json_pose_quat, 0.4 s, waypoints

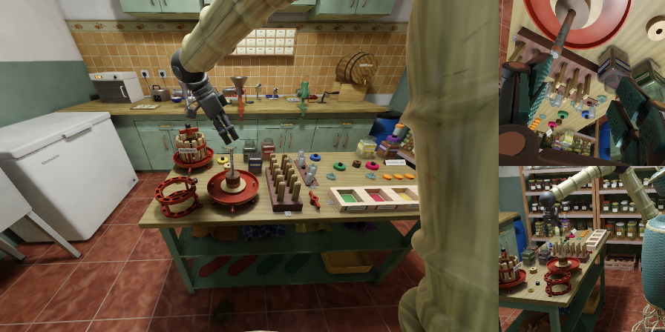R 706 -29 262, 5 -43 -90, 99 11 0, 71. Base. Head -9 33. Camera 137 -14 489, 83 -13 -54, -16 -99 0
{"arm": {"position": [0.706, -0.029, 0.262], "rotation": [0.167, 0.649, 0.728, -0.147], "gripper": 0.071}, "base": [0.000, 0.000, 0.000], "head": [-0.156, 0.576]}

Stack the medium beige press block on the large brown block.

{"arm": {"position": [0.841, -0.022, 0.165], "rotation": [0.063, 0.635, 0.768, -0.054], "gripper": 0.065}}
